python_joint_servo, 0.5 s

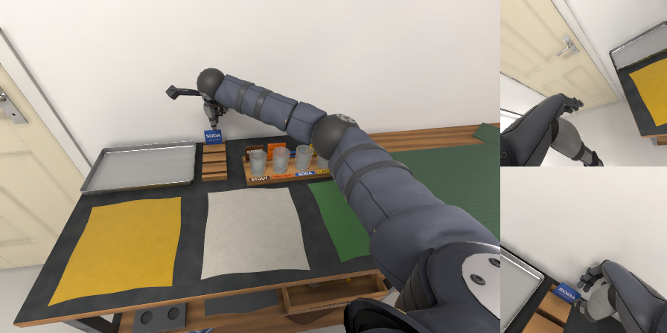R joints 79 29 -70 66 40 -75 58, 749 -243 120, 9 -4 -99, 93 -36 10, 19, tips 15 30 124, 24 64 125, 6 64 125, -10 40 66, -21 39 59. L joints 35 68 0 118 70 -99 26, 465 396 226, 0 0 -100, -100 0 0, 96, tips 15 12 123, 21 -106 124, 4 -106 125, -13 -107 122, -28 -104 102. Torso joints 607. Base. Head -29 43. Camera 123 -40 524, 64 -35 -68, -48 -88 0
right.servo_j([1.382, 0.508, -1.225, 1.155, 0.694, -1.307, 1.008])
right.gripper.move(0.019)
right.move_thumb(0.015, 0.030, 0.124)
right.move_index(0.024, 0.064, 0.125)
right.move_middle(0.006, 0.064, 0.125)
right.move_ring(-0.010, 0.040, 0.066)
right.move_little(-0.021, 0.039, 0.059)
left.servo_j([0.617, 1.183, 0.001, 2.066, 1.213, -1.726, 0.461])
left.gripper.move(0.096)
left.move_thumb(0.015, 0.012, 0.123)
left.move_index(0.021, -0.106, 0.124)
left.move_middle(0.004, -0.106, 0.125)
left.move_ring(-0.013, -0.107, 0.122)
left.move_little(-0.028, -0.104, 0.102)
torso.move(0.607)
base.move(0.000, 0.000, 0.000)
head.move(-0.501, 0.752)

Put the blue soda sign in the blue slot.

right.servo_j([1.351, 0.451, -1.232, 1.048, 0.662, -1.232, 1.001])
left.servo_j([0.616, 1.183, 0.002, 2.065, 1.214, -1.726, 0.460])
head.move(-0.500, 0.752)
